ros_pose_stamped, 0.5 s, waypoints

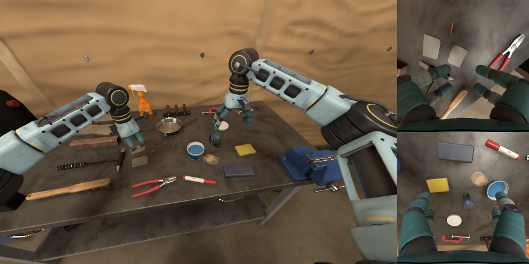R 534 -209 201, 0 0 -100, 0 100 0, 112, tips 19 -66 131, 19 66 131, -19 66 131, -19 -66 131. L 550 182 121, 0 0 -100, -82 -57 0, 37, tips 19 27 112, 19 -26 112, -19 -26 112, -19 26 112. Camera 139 -14 515, 75 -12 -65, -16 -99 0
right_pose: {position: {x: 0.5341, y: -0.2090, z: 0.2015}, orientation: {x: -0.001, y: 1.000, z: 0.000, w: 0.001}}
right_gripper: {position: 0.1117}
right_thumb: {thumb_x: 0.0186, thumb_y: -0.0658, thumb_z: 0.1312}
right_index: {index_x: 0.0186, index_y: 0.0657, index_z: 0.1312}
right_middle: {middle_x: -0.0186, middle_y: 0.0657, middle_z: 0.1312}
right_ring: {ring_x: -0.0186, ring_y: -0.0657, ring_z: 0.1312}
left_pose: {position: {x: 0.5496, y: 0.1817, z: 0.1212}, orientation: {x: -0.886, y: 0.463, z: 0.002, w: 0.000}}
left_gripper: {position: 0.0369}
left_thumb: {thumb_x: 0.0186, thumb_y: 0.0268, thumb_z: 0.1122}
left_index: {index_x: 0.0186, index_y: -0.0263, index_z: 0.1123}
left_middle: {middle_x: -0.0186, middle_y: -0.0263, middle_z: 0.1123}
left_ring: {ring_x: -0.0186, ring_y: 0.0263, ring_z: 0.1123}

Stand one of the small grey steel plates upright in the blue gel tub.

right_pose: {position: {x: 0.5259, y: -0.2438, z: 0.2012}, orientation: {x: 0.000, y: 1.000, z: -0.001, w: -0.001}}
left_pose: {position: {x: 0.5660, y: 0.1526, z: 0.0648}, orientation: {x: -0.785, y: 0.619, z: -0.001, w: 0.002}}
left_gripper: {position: 0.0392}
left_thumb: {thumb_x: 0.0186, thumb_y: 0.0277, thumb_z: 0.1125}
left_index: {index_x: 0.0186, index_y: -0.0278, index_z: 0.1121}
left_middle: {middle_x: -0.0186, middle_y: -0.0278, middle_z: 0.1121}
left_ring: {ring_x: -0.0186, ring_y: 0.0278, ring_z: 0.1121}
